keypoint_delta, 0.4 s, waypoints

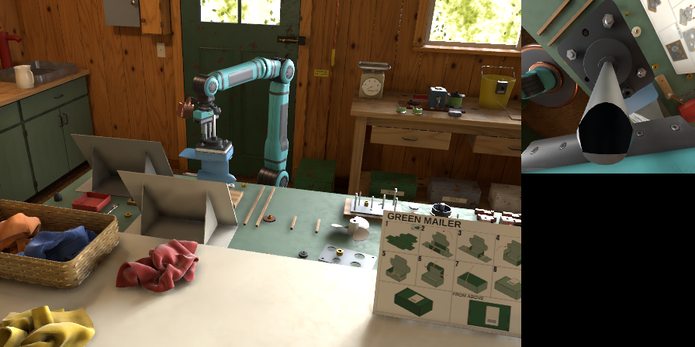R -220 683 1885, 0 100 0, -61 0 -80, 13. Base. Camera 967, 1 41 91, 100 -2 0

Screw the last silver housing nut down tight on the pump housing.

R504500502507501473494501528 B500500500
